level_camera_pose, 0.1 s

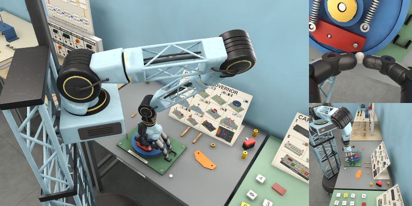R -20 1066 877, 1 100 0, 95 -1 -30, 8, tips 0 -18 158, 30 95 176, 0 14 160, -30 95 176. Base. Camera 1151, 0 66 75, 100 0 0
R495766469501600500595499470008t500500500i500500500m500500500r500500500 B500500500

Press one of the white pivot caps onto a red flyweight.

R493767471501600500595499470000t500508495m500487493
